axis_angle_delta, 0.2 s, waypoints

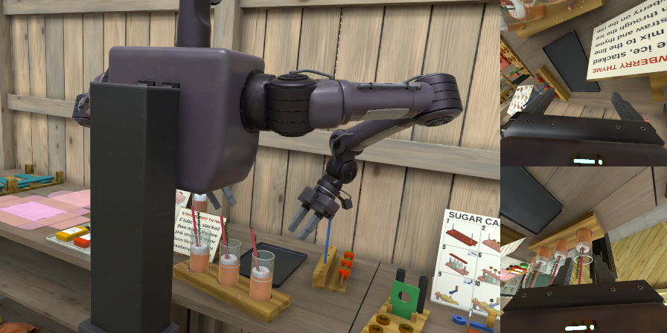R 330 -170 206, -44 36 -82, -56 -83 -6, 42. L 466 151 186, 21 -53 -82, 47 79 -39, 110. Base. Camera -614 -506 570, 87 46 -19, 48 -88 7

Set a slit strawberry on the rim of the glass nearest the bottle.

right position: 3.7 -3.3 -1.2; rotation: 0.00 -0.55 0.84 9.0
left position: 0.0 0.0 0.0
base: 0.0 0.0 0.0
